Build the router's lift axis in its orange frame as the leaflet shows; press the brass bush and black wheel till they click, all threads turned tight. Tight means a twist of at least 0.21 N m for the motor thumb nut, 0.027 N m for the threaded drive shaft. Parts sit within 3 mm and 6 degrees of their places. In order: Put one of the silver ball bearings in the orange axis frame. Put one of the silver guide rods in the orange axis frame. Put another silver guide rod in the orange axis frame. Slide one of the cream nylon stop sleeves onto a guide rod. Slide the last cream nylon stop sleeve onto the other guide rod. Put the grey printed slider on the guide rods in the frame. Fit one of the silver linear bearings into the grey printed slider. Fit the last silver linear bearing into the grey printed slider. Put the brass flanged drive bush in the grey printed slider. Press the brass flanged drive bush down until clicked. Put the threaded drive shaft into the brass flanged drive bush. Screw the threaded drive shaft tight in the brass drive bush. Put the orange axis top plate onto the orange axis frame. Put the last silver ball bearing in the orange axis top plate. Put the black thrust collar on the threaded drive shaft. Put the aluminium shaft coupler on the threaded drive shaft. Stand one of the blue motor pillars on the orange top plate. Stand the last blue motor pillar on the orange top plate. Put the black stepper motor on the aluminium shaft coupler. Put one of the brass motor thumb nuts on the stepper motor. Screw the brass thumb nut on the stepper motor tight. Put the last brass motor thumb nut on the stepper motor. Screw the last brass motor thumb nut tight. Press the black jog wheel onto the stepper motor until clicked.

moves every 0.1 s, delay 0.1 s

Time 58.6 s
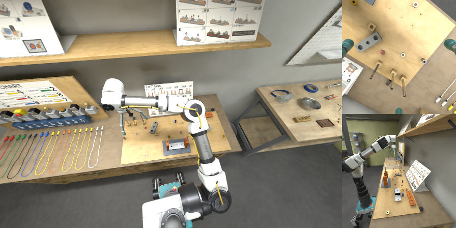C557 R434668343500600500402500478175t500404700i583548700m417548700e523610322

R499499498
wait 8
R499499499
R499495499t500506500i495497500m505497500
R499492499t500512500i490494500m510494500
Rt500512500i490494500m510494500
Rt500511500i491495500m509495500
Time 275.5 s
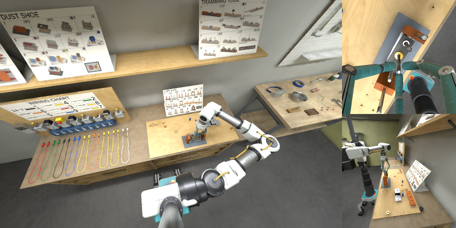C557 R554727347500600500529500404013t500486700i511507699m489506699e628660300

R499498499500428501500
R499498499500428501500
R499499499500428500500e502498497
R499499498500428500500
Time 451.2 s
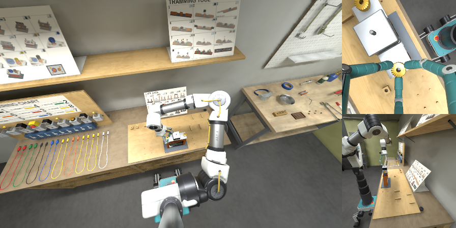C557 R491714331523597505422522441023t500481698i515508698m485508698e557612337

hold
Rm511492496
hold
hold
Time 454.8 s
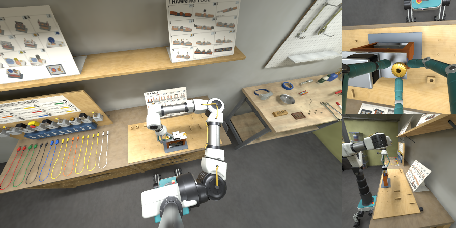C557 R491714331523597505408520534034t500476699i520512699m480511699e560638346

hold
hold
R499499499500502500500t500505500i497498500m504498500
R499499498502507500500
R499499498506525501500t500505500i497498500m504498500e503496499
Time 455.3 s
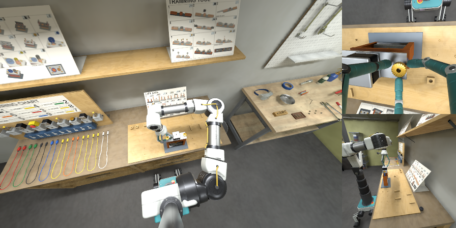C557 R491714331523597505408520534030t500479699i519511699m482510699e560638346

R499499498511543502500t500501500i497498500m504498500
R499499499514558503500e502489497
R499499498516565503500t500502499i499500500m501499499
R500499499517569503500t500507498i495498498m506495497
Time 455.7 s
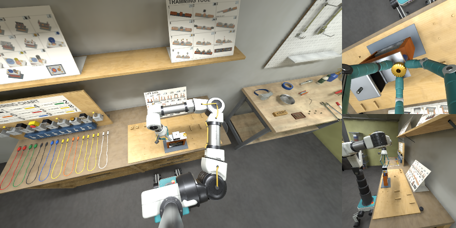C557 R491714331524597505435512575026t500480700i517509699m484510700e560636346

R499499498517570503500t500511497i489495496m511491495e502489497
R499499499517571504500t500511497i486493495m513489495
R499499499517571504500
R499499499518571504500i486494496e502486495
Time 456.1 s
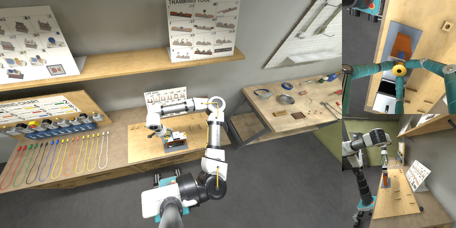C557 R491714331524597504510493599023t500483699i516509699m485510699e560632345

R499499499518570503500i487495496
R499499499518570503500i486495495
R499499499517571503500
R500499499517571503500e501486495
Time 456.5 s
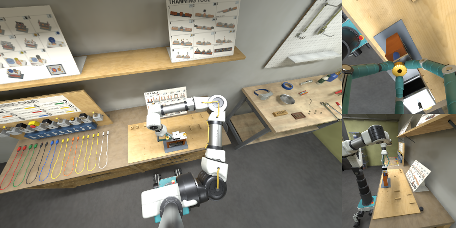C557 R491714331523597505579478557023t500483699i516509699m485510700e560627344

R500499499517571503500
R500499499518570503500
R500500498518570503500e498483493
R500500498518571503500
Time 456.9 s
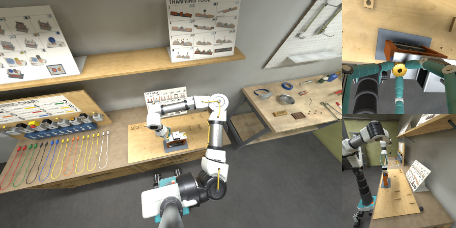C557 R491714331523597505595479477023t500483699i516509699m485509699e559623342

R500500498517571503500
R500500499517571503500e495482492
R500500499517571503500
R500500499517571502500
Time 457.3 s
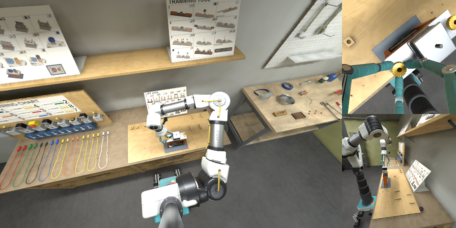C557 R491714331523597505547493412023t500482699i516509699m485509699e558617339

R500500498517571503500
R500499499517570503500e492480489
R500499499518570503500
R500499499518570502500
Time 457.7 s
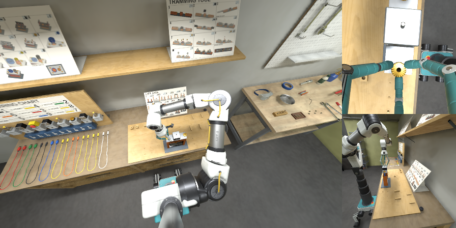C557 R491714331523597505468512406023t500482699i516508698m485508698e556610336

R500499498517567502500
R500500499512548502500
R499500499506527501500i488496497m512491496
hold
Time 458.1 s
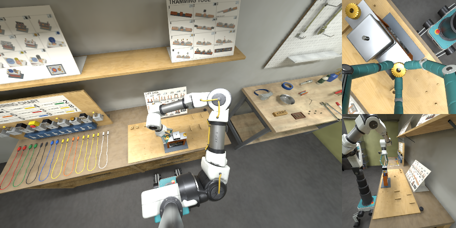C557 R491714331524597505416523451022t500482699i515509698m484508699e554604333

hold
hold
Ri489495497
R500499498500498500500t500506498i495497498m506496498
R500499498500495499500t500501500i500500501m500500501
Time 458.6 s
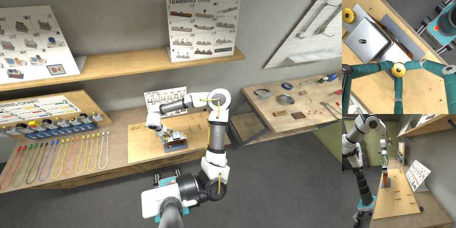C557 R491714331524597504413523456023t500482699i515509698m484508699e553603332

R500498498497484499500t500499500i501501500m499500500
R499496499492467498500t500498500i501501500m499501500
R499495499488450497500t500498499i502501499m499501499
R499496499485439497500t500497500i503501500m499502500e509517510
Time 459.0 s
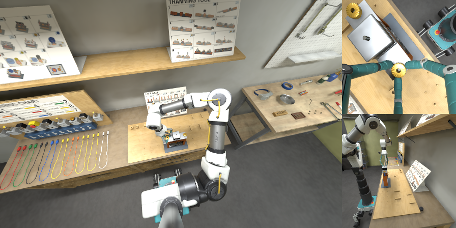C557 R491714331524597505422522441027t500480700i516510698m481509699e554604333

R499498498484433497500m499501500e508518510
R499499499483431497500t500498500i501500500m499501500
R499499499483430497500i501500501m499501500
R499499499483430496500t500499500i501501501m499501500
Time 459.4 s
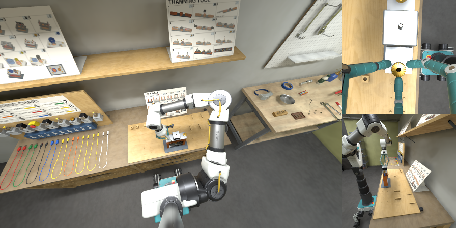C557 R491713331523597505484509402032t500477699i519511698m480510699e556611337

R499499498484430496500i502501501m499501500e506520509
R499499498484430497500
R499499498483430497500e506517506
R499499499483430497500
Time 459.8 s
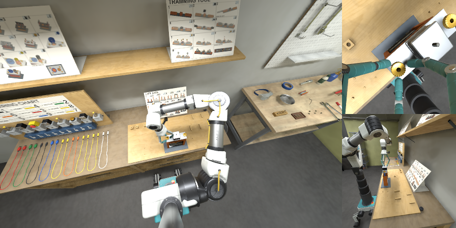C557 R491713331524597505560489421034t500476699i520512699m479511699e558617340

R499499499483430497500
R499499499483430496500e505518507
R499499499483430496500
R499499499483430496500e504514505
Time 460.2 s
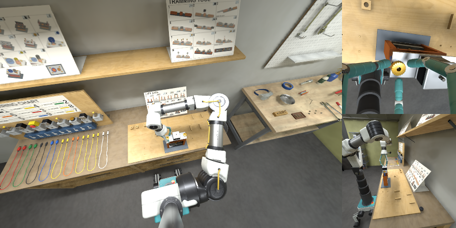C557 R491713331523597505597477493035t500476699i520512699m479511699e559623342

R499499498483430497500
R499499499483430497500
R499499498483430497500e504514504
R499499498483430496500
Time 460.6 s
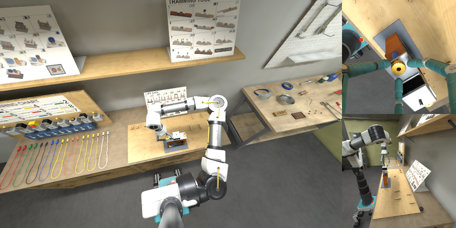C557 R491713331523597505569480569035t500476699i520512699m479511699e560628344

R499499498483430497500
R499500499483430496500e503514504
R499499499483430497500
R499499499483430496500
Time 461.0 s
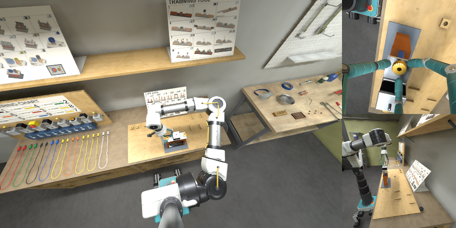C557 R491713331523597505496496600035t500476699i520512699m479511699e560633345

R499500499483430497500e503512502
R500503499483430496500
R500504499486442497500
R499503498491464498500
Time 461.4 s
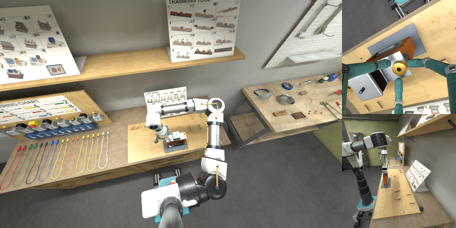C557 R491713331524597505425515564035t500476699i520512699m479511699e560637346

hold
hold
hold
hold
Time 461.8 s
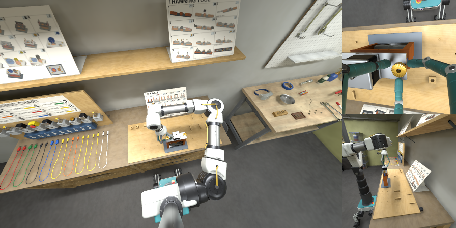C557 R491714331524597504409521537035t500476699i520512699m479511699e560639346

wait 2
R499499499501502500500t500505500i496498500m504498500
R499499499502507500500
R499499498506524501500t500505500i496498500m504498500
R499499498511542502500t500504500i496498500m504498500e503492498
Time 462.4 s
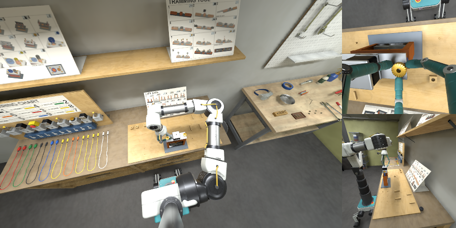C557 R491714331524597504411520541027t500481699i518510699m483510699e560639346

R499499499515557503500t500501500i499500500m500501500
R499499499516565503500t500504498i494497498m505497498
R499499499517569503500t500508497i488495496m510493496e503488497
R499499499517570503500
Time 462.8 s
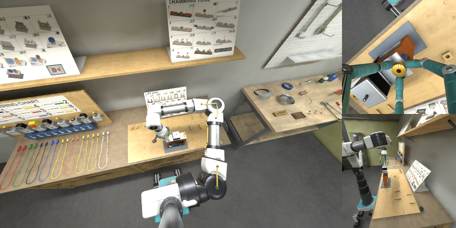C557 R491714331524597505454507589025t500482699i517509699m484510699e560636346

R499499499518570503500t500507498i489496497m508493497
R499499498518570504500m508493497
R499499499518570504500t500507498i488496496e503487496
R499499499517570504500m509492496
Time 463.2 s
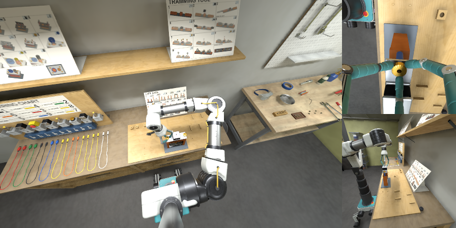C557 R491714331524597505533487594024t500483699i516509699m484510699e559632345

R500499499517570503500
R500499499517570503500t500508498i487494495m511491495e501486495
R500499499517570503500
R500499499518570503500t500509498i487494495m512491495
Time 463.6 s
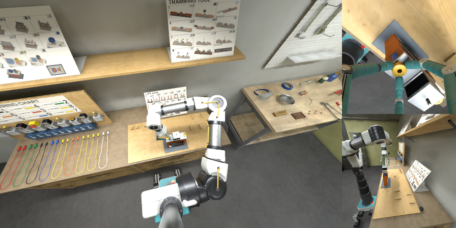C557 R491714331523597504590477537023t500483698i516509699m484509699e560628344

R500499498518570503500i486494495m512490495
R500499498518570503500e498484494
R500500498517570503500m511491496
R499499499517570503500
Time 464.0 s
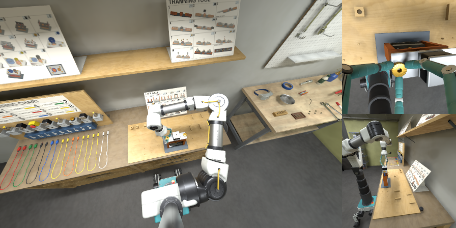C557 R491714331523597505588482456023t500482699i516509699m485509698e559623342

R499500499517570503500e496483493
R499500499517571503500
R499500498517571503500
R499500499517570503500e495481491
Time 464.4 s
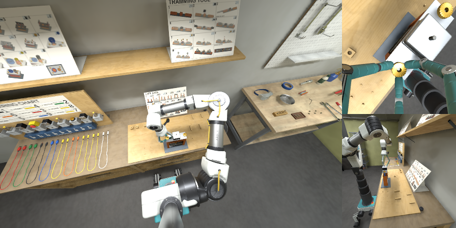C557 R491714331523597505527498404023t500482699i516509699m485508698e558617340

R500499499517570503500
R500499499517570503500t500509497i488495496m508494498
R500499498517570503500m509493498
R499500499516567502500t500507498i491497498m506495499
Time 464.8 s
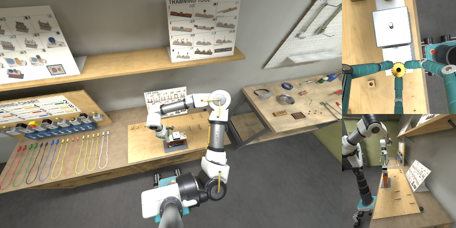C557 R491714331523597505449516416023t500482699i515509699m485508698e556610337

R499500499512548501500t500508498i491496497m507494498
R499500499t500509497i490495497m510493497
Rt500511496i489494496m511493496
Rm512492496
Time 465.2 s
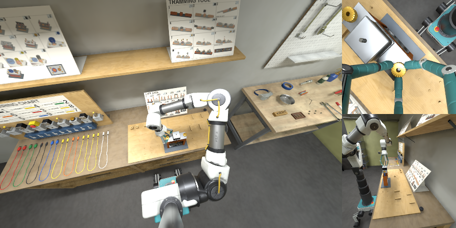C557 R491714331524597505414523454023t500482699i515509698m484508699e554606334

Ri488494496m511492496
hold
R499499498500499500500t500505498i494497498m506496498
R500499499499496500500t500501500i500500501m501500500
R500498499497485499500t500499500i501501500m499501500
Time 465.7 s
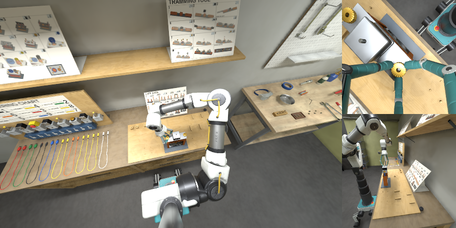C557 R491714331524597505414523455023t500481699i515509698m484508698e554606334

R500496499492467498500t500499500i501501500m499501500e505507504
R499495498488449497500t500498500i502500500m499501500e507512506
R499496498485438497500t500497500i502501500m499501500e508517509
R499498498484433497500m499501500e509520510
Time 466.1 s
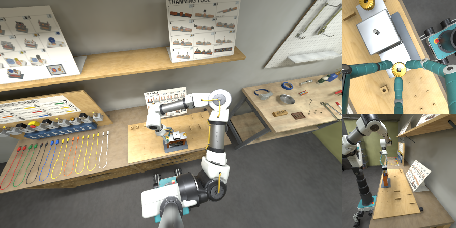C557 R491713331524597505439519423028t500479699i517510699m482510699e555607335

R499499499483431497500
R499499499483430496500t500499500i502501500m499501500
R499499499483430496500
R499499499483430497500e507519508
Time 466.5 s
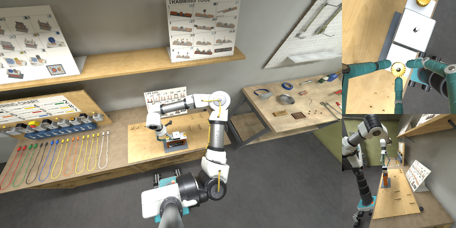C557 R491713331524597505515501401032t500477699i519511699m481511699e557614338

R499499499483430497500t500499500m499501500
R499499498483430497500
R499499498483430497500m499501501e505516506
R499500498483430497500
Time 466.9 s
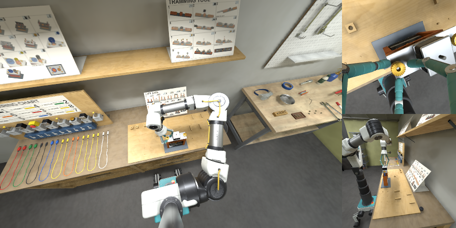C557 R491713331524597504581483444034t500476699i520512699m480512699e559620341

R499499499483430497500
R499499499483429497500i501500501
R499499499483429497500e504514504
R499499499484430497500
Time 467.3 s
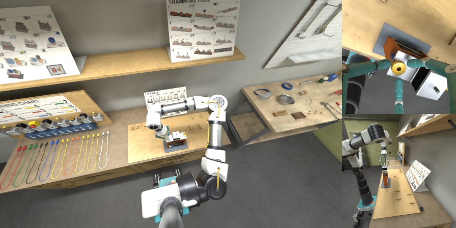C557 R491713331523597504594476525035t500476699i521512700m479512700e560626343

R499499498484430496500
R499499498483430496500
R499500499483430496500e503514504
R499499499483430496500
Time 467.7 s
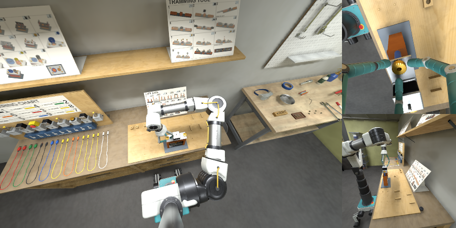C557 R491713331524597505544485588036t500476699i521512700m479512700e560631345

R499499499483430497500
R499499498483430497500e503512502
R499499499483430497500
R500501499483430496500
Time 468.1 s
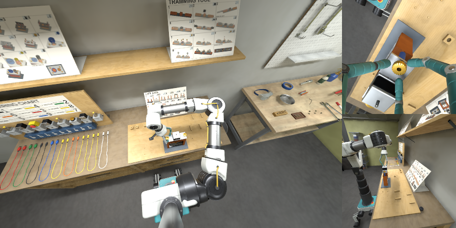C557 R491713331523597505465504594036t500476699i521512700m479512700e560635346

R500503498483429496500e502511502
R499504498486442497500
R499502498491463498500
R499500499
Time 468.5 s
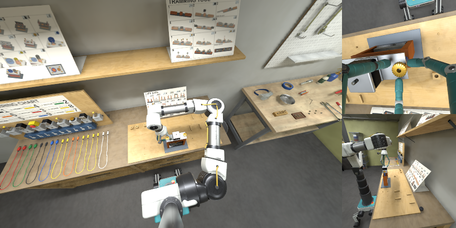C557 R491714331523597505412519543036t500476699i521512700m479512700e560638346

hold
hold
hold
R499499499501502500500t500502501i497498500m503498500
R499499499502508500500t500504501i495497500m505497500
